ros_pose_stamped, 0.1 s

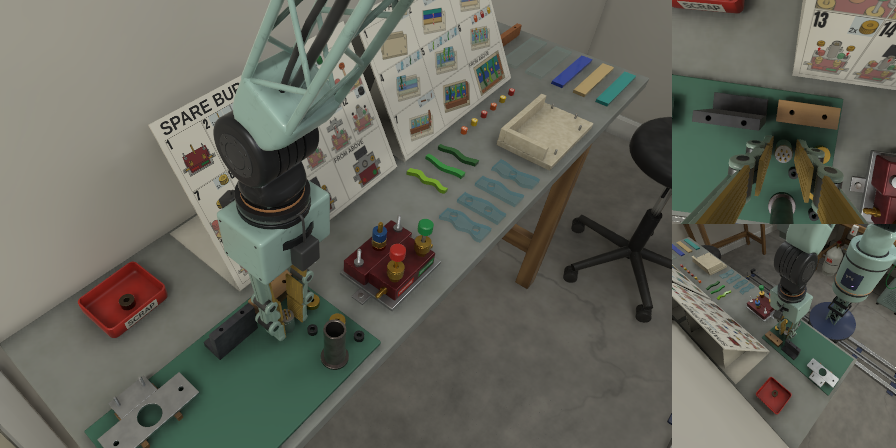R 788 -15 38, 0 0 -100, 0 -100 0, 34. Camera 408 293 753, 46 -51 -73, -74 -67 0
pose: {position: {x: 0.7884, y: -0.0154, z: 0.0383}, orientation: {x: 1.000, y: 0.001, z: 0.000, w: 0.000}}
gripper: {position: 0.0338}

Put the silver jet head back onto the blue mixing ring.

pose: {position: {x: 0.7882, y: -0.0154, z: 0.0385}, orientation: {x: 1.000, y: 0.001, z: 0.000, w: 0.000}}
gripper: {position: 0.0000}
